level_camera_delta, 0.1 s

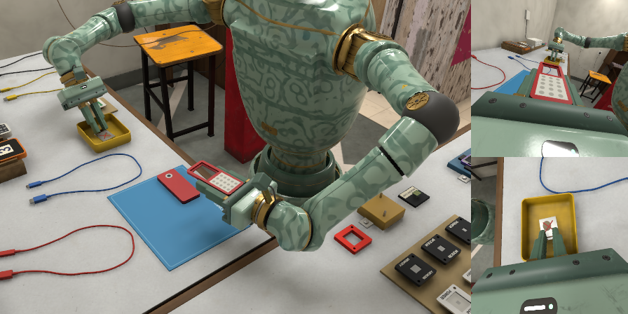R -332 693 1039, 45 78 -43, -70 0 -72, 13. L -29 605 731, -78 0 63, 63 -2 78, 48. Base. Camera 717, 2 60 80, 100 -3 0

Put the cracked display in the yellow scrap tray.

R500500501500500500515 L500500500500500500490 B500500500
